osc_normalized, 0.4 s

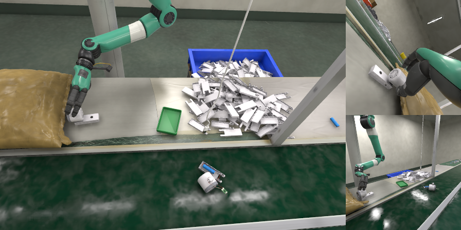R 141 -397 831, 7 -65 -76, 70 -51 50, 72, tips 21 12 153, 30 105 155, 6 104 154. Camera 766 -595 1532, -35 50 -79, 76 64 7

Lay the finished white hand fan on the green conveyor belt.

[0.051, -0.042, -0.141, 0.000, 0.000, 0.000, -0.21, 0.000, -0.059, 0.000, 0.000, 0.031, -0.001, 0.000, 0.016, 0.000]
